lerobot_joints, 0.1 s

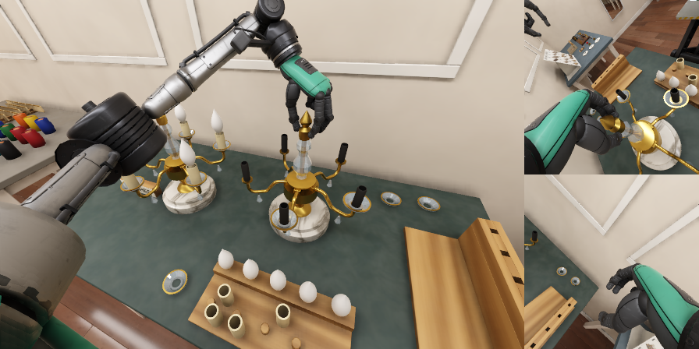R joints 138 61 -94 84 98 -85 13, 542 -331 465, 1 0 -100, 98 20 1, 41, tips 15 19 124, 23 75 125, 6 75 125, -10 40 66, -22 39 60. L joints 96 29 -62 62 110 -99 -64, 563 119 301, 0 0 -100, 24 97 0, 24, tips 14 -27 124, 24 -66 127, 7 -65 126, -10 -42 57, -22 -41 51. Torso joints 221. Base. Head 23 32. Camera 150 34 521, 69 33 -64, 38 -92 -6
{"right_j1.pos": 138.1, "right_j2.pos": 61.5, "right_j3.pos": -94.3, "right_j4.pos": 84.2, "right_j5.pos": 97.7, "right_j6.pos": -85.4, "right_j7.pos": 12.9, "right_grip.pos": 43, "right_thumb_x.pos": 15.3, "right_thumb_y.pos": 18.6, "right_thumb_z.pos": 124.5, "right_index_x.pos": 23.4, "right_index_y.pos": 74.9, "right_index_z.pos": 125.5, "right_middle_x.pos": 6.3, "right_middle_y.pos": 74.9, "right_middle_z.pos": 125.3, "right_ring_x.pos": -10.0, "right_ring_y.pos": 40.2, "right_ring_z.pos": 66.2, "right_little_x.pos": -21.6, "right_little_y.pos": 38.6, "right_little_z.pos": 59.7, "left_j1.pos": 95.9, "left_j2.pos": 29.3, "left_j3.pos": -61.6, "left_j4.pos": 62.2, "left_j5.pos": 110.4, "left_j6.pos": -99.3, "left_j7.pos": -64.4, "left_grip.pos": 25, "left_thumb_x.pos": 14.4, "left_thumb_y.pos": -27.3, "left_thumb_z.pos": 124.4, "left_index_x.pos": 24.0, "left_index_y.pos": -66.5, "left_index_z.pos": 126.6, "left_middle_x.pos": 6.5, "left_middle_y.pos": -65.2, "left_middle_z.pos": 125.6, "left_ring_x.pos": -10.1, "left_ring_y.pos": -42.0, "left_ring_z.pos": 57.1, "left_little_x.pos": -22.1, "left_little_y.pos": -40.9, "left_little_z.pos": 51.1, "t1.pos": 221.1, "forward.pos": 0.0, "left.pos": 0.0, "turn_left.pos": 0.0, "pan.pos": 22.9, "tilt.pos": 31.9}

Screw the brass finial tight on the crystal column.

{"right_j1.pos": 138.2, "right_j2.pos": 61.4, "right_j3.pos": -94.2, "right_j4.pos": 84.0, "right_j5.pos": 97.8, "right_j6.pos": -85.6, "right_j7.pos": 12.8, "right_grip.pos": 43, "right_thumb_x.pos": 15.2, "right_thumb_y.pos": 18.7, "right_thumb_z.pos": 124.5, "right_index_x.pos": 23.4, "right_index_y.pos": 75.3, "right_index_z.pos": 125.4, "right_middle_x.pos": 6.3, "right_middle_y.pos": 74.9, "right_middle_z.pos": 125.3, "right_ring_x.pos": -10.0, "right_ring_y.pos": 40.3, "right_ring_z.pos": 66.4, "right_little_x.pos": -21.4, "right_little_y.pos": 38.6, "right_little_z.pos": 59.7, "left_j1.pos": 94.5, "left_j2.pos": 39.8, "left_j3.pos": -63.1, "left_j4.pos": 79.9, "left_j5.pos": 104.9, "left_j6.pos": -83.5, "left_j7.pos": -36.2, "left_grip.pos": 29, "left_thumb_x.pos": 15.4, "left_thumb_y.pos": -24.4, "left_thumb_z.pos": 124.4, "left_index_x.pos": 23.0, "left_index_y.pos": -70.1, "left_index_z.pos": 126.1, "left_middle_x.pos": 6.5, "left_middle_y.pos": -67.3, "left_middle_z.pos": 125.1, "left_ring_x.pos": -10.2, "left_ring_y.pos": -41.5, "left_ring_z.pos": 57.8, "left_little_x.pos": -21.8, "left_little_y.pos": -40.8, "left_little_z.pos": 51.0, "t1.pos": 219.9, "forward.pos": 0.1, "left.pos": 0.0, "turn_left.pos": 0.0, "pan.pos": 22.9, "tilt.pos": 31.9}
